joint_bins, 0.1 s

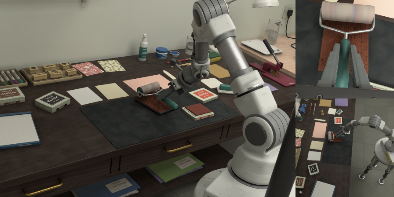R joints 12 44 -33 112 109 38 61, 523 -298 55, 62 -9 -78, -17 -99 -2, 19. Torso joints 351. Camera -195 963 791, 47 -75 -46, -81 -58 12

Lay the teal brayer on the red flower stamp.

128 130 129 127 130 128 126 0 128
